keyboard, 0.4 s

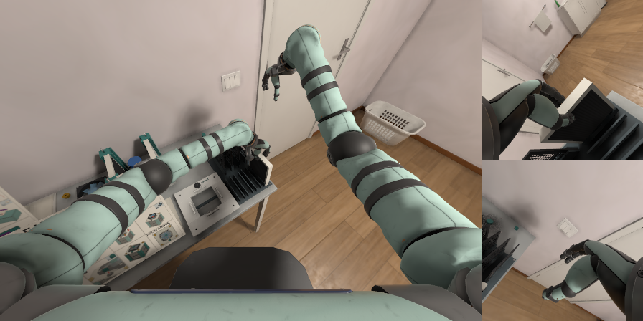R 106 332 567, 1 100 0, -40 0 92, 64, tips 13 1 104, 18 77 106, 4 78 105. L 84 555 442, 0 100 0, -88 0 -47, 14, tips 13 -26 104, 17 -54 105, 3 -53 105. Base. Head 0 52. Camera 706, 0 79 61, 100 0 0

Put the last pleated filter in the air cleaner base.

L> r5 s1 x14 thumb 1 0 0 index 0 1 0 middle 0 1 -1
